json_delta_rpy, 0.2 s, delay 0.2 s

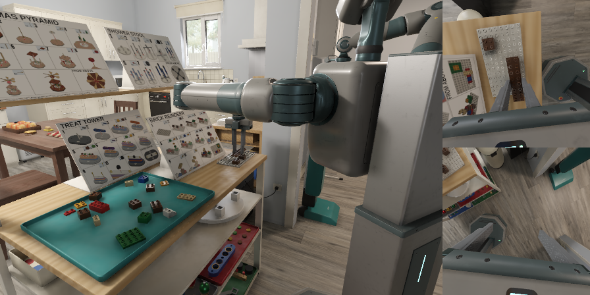R 461 -390 305, 0 0 -100, 0 -100 0, 128. L 623 86 65, -1 0 -100, -78 -62 0, 31. Base. Camera -431 671 458, 87 -40 -30, -42 -91 -1

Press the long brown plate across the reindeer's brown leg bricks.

{"right": {"position": {"x": -0.1, "y": 0.4, "z": 0.2}}, "left": {"position": {"x": 0.2, "y": -0.5, "z": -0.2}, "grip": 0.00}}
